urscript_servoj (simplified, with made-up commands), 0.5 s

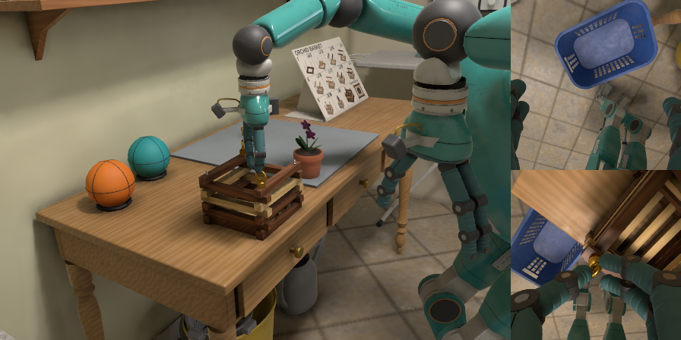R joints 138 14 -109 51 129 -78 134, 553 108 172, 1 -2 -100, 22 -98 2, 7, tips 0 -12 144, 12 12 145, -12 12 145. L joints 121 128 -85 131 -71 92 -27, 310 424 218, 0 0 -100, 56 -83 0, 126, tips 0 75 145, 12 -74 147, -12 -74 147. Torso joints 396. Base. Camera 477 954 514, 9 -92 -39, -100 -7 -5
right: servoj([2.4082, 0.2489, -1.9024, 0.8973, 2.2462, -1.3554, 2.3419])
right: rq_move(241)
right: set_thumb([0.000, -0.012, 0.144])
right: set_index([0.012, 0.012, 0.145])
right: set_middle([-0.012, 0.012, 0.145])
left: servoj([2.1037, 2.2319, -1.4918, 2.2824, -1.2336, 1.6052, -0.4699])
left: rq_move(0)
left: set_thumb([0.000, 0.075, 0.145])
left: set_index([0.012, -0.074, 0.147])
left: set_middle([-0.012, -0.074, 0.147])
set_torso([0.396])
set_base([0.000, 0.000, 0.0000])

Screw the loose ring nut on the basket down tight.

right: servoj([2.3496, 0.2636, -1.7609, 0.9104, 2.1056, -1.4078, 1.1995])
right: rq_move(216)
right: set_thumb([0.000, -0.019, 0.145])
right: set_index([0.012, 0.017, 0.146])
right: set_middle([-0.012, 0.018, 0.146])
left: servoj([2.1016, 2.2309, -1.4953, 2.2829, -1.2357, 1.6018, -0.4697])
set_torso([0.398])
